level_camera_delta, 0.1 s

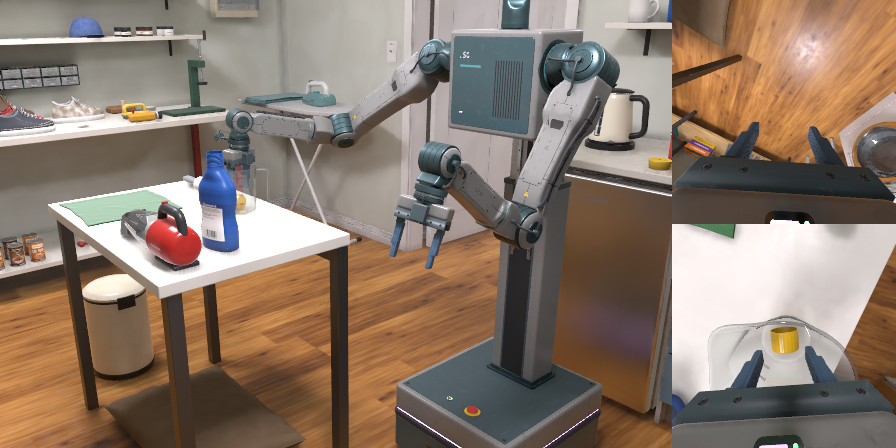R -316 506 1958, -7 100 0, 50 3 87, 59. L 153 476 1236, -28 94 -19, 87 16 -46, 70. Camera 1389, 0 31 95, 100 1 0

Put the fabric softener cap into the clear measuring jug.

R500459500 L500500500
